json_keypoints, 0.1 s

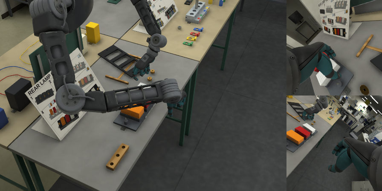R 503 -211 291, 0 0 -100, 26 97 0, 44, tips 15 17 124, 24 75 125, 6 77 125, -10 40 66. L 273 210 113, -1 2 -100, 64 77 1, 65, tips 15 -7 124, 24 -86 125, 6 -87 125, -10 -40 65. Base. Camera 587 -1222 1280, -15 73 -67, 98 20 0
{"right": {"points": [503.7, -211.3, 410.5, 495.1, -242.0, 290.5, 511.6, -180.1, 290.6], "thumb": [14.9, 16.9, 124.1], "index": [23.6, 75.5, 124.9], "middle": [6.4, 76.6, 125.4], "ring": [-9.9, 40.1, 65.5]}, "left": {"points": [274.7, 207.4, 233.1, 300.0, 242.9, 113.5, 245.9, 177.3, 112.8], "thumb": [14.6, -6.5, 124.1], "index": [23.9, -86.3, 125.3], "middle": [6.4, -86.7, 125.4], "ring": [-10.3, -39.8, 65.3]}, "base": [0.0, 0.0, 0.000]}

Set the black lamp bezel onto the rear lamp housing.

{"right": {"points": [503.7, -211.4, 410.5, 495.1, -242.3, 290.5, 511.7, -180.1, 290.6], "thumb": [14.6, 16.5, 124.4], "index": [23.5, 75.4, 124.9], "ring": [-9.9, 40.1, 65.6]}, "left": {"points": [250.4, 240.9, 226.1, 282.6, 269.4, 106.4, 213.9, 220.5, 105.9], "thumb": [14.7, -6.4, 124.2], "index": [23.9, -86.5, 124.7], "middle": [6.4, -86.7, 124.8]}}
